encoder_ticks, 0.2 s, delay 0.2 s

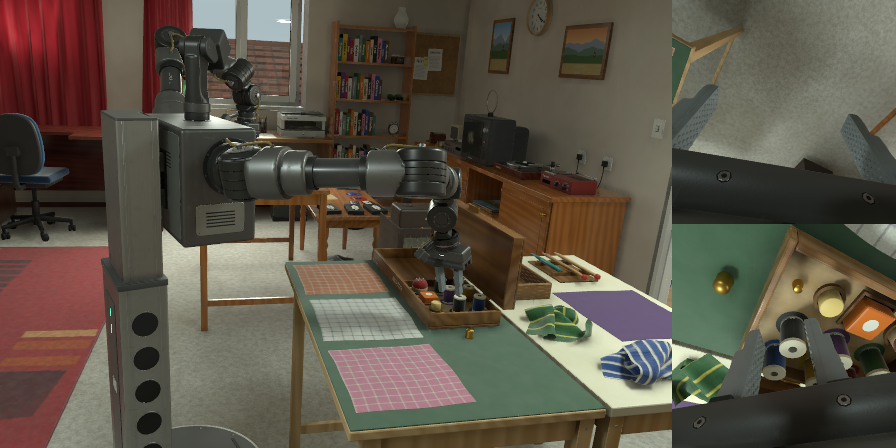R joints 101 52 -113 98 -64 -5 117, 574 -398 105, 25 0 -97, -32 94 -8, 37. L joints -8 134 15 130 -61 34 148, 356 423 317, 0 0 -100, 0 100 0, 110. Torso joints 697. Base. Camera -403 -1409 642, 51 82 -27, 86 -51 5
3202,2635,757,3165,1315,1986,3375,37,1960,3574,2221,3527,1354,2439,3737,110,697,0,0,2048

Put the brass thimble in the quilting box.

3207,2623,724,3044,1307,2096,3077,40,1959,3574,2221,3526,1354,2439,3736,110,697,0,0,2048
